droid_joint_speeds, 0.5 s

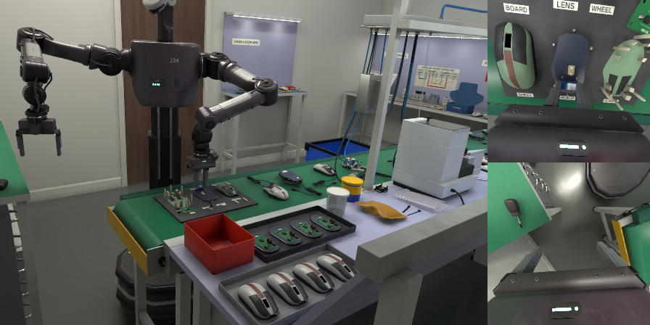R joints -11 104 -4 110 -72 8 112, 373 -456 192, 0 0 -100, 0 100 0, 110. L joints 73 38 -104 109 -71 -21 2, 366 125 47, 0 0 -100, 37 -93 0, 29. Torso joints 777. Base. Camera 1830 -71 642, -92 23 -32, 23 97 6

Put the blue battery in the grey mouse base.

[0.00, 0.00, 0.00, 0.00, 0.00, 0.00, 0.00, 0.00, -0.03, -0.01, -0.02, 0.00, 0.02, -0.03, 0.00, 1.00, 0.000, 0.000, 0.000, 0.000]
